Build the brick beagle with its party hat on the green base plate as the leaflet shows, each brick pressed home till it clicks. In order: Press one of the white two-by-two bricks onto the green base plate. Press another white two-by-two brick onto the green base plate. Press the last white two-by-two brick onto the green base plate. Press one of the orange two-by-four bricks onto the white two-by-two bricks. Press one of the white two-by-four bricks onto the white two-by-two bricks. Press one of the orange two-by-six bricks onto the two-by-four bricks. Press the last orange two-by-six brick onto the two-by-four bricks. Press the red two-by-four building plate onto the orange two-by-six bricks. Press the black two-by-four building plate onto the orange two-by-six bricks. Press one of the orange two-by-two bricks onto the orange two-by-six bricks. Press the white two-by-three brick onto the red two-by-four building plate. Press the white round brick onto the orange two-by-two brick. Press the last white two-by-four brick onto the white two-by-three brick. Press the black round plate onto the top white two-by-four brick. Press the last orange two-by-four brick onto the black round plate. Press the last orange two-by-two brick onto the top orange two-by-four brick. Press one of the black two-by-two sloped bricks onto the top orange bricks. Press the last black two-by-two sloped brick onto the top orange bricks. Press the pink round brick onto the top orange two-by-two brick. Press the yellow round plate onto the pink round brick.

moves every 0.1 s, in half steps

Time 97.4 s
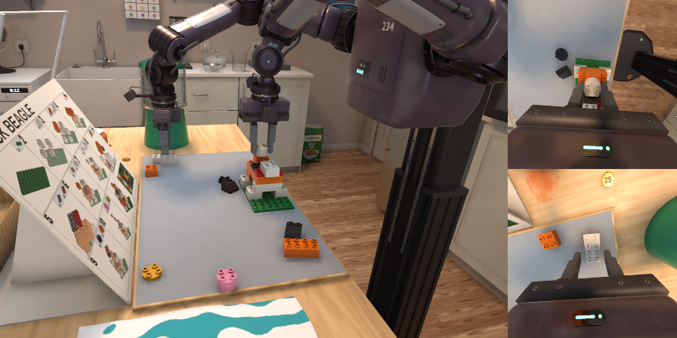C524 R442593476500600500488500599044e497494519 L509579444500600500596500526030e531481379

L503504498
L503508498
L503512498
hold
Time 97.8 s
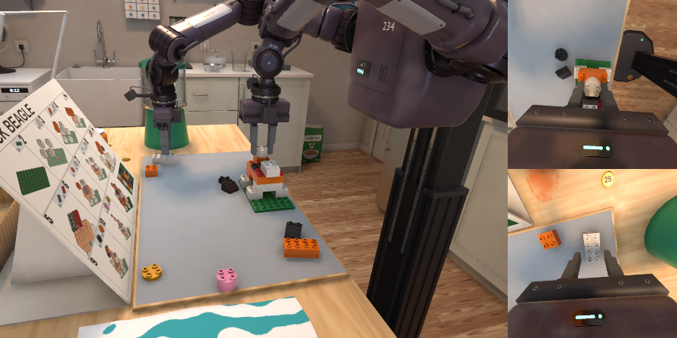C524 R442593476500600500488500599044e497494519 L509579444500600500596500526030e531482379

hold
hold
R502518499 L503502498
R502534499 L503500498
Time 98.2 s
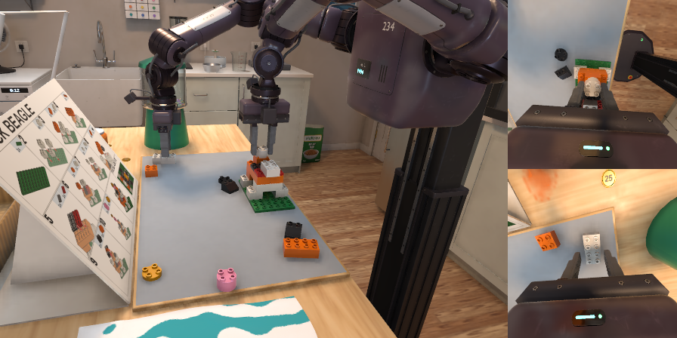C524 R442595476500600500488500599044e497496519 L509579444500600500596500526030e531482379

R502530499 L503498498
R503518498500502500460 L503498498500500500514
R504506500501502502460
R504500500501500502460
